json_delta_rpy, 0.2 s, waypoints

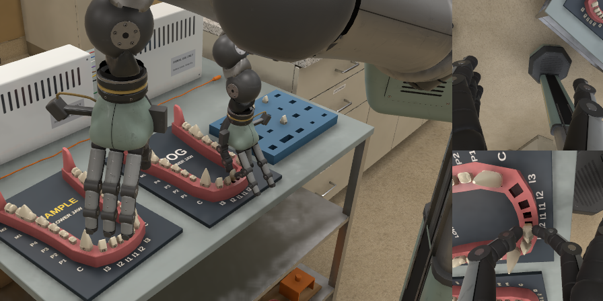R 356 -235 78, 4 -6 -100, -82 56 -7, 11, tips 0 -16 145, 23 99 133, 0 13 147, -23 95 136. L 425 318 402, 0 0 -100, 0 -100 0, 126, tips 0 76 145, 23 -74 147, 0 -74 147, -23 -74 147. Base. Camera 203 929 882, 13 -83 -54, -98 -18 5

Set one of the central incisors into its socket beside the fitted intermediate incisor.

{"right": {"position": {"x": 0.1, "y": -0.2, "z": -3.6}, "grip": 0.00, "thumb": {"thumb_x": 0.0, "thumb_y": 1.9, "thumb_z": -0.9}, "index": {"index_x": 0.0, "index_y": 0.0, "index_z": 0.2}, "middle": {"middle_x": 0.0, "middle_y": -4.6, "middle_z": -1.4}, "ring": {"ring_x": 0.0, "ring_y": 3.2, "ring_z": -2.8}}, "left": {"position": {"x": -0.1, "y": 0.0, "z": 0.1}, "rotation": {"roll": 0.1, "pitch": -0.1, "yaw": 0.0}}, "base": {"forward": 0.0, "left": -0.1, "turn_left": 0.0}}
